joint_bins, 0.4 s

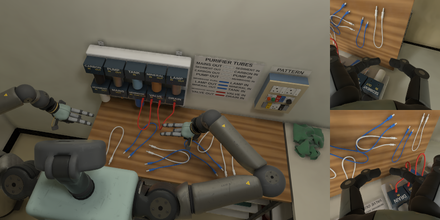R joints 123 75 -118 126 -65 16 56, 449 -262 253, 14 37 -92, 0 93 38, 17, tips 0 -18 128, 23 103 129, 0 17 130, -23 102 129. L joints 127 73 -123 127 -63 16 57, 447 270 251, 14 -37 -92, 0 93 -38, 17, tips 0 18 129, 23 -102 129, 0 -17 130, -23 -102 129. Torso joints 774. Base. Camera -132 -257 1329, 56 8 -83, 16 -99 2

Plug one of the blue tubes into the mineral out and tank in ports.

128 125 129 130 129 127 132 36 128 128 128 128 128 128 128 128 128 128 128 128 128 131 127 126 127 129 124 36 128 128 128 128 128 128 128 128 128 128 128 128 128 128 128 128
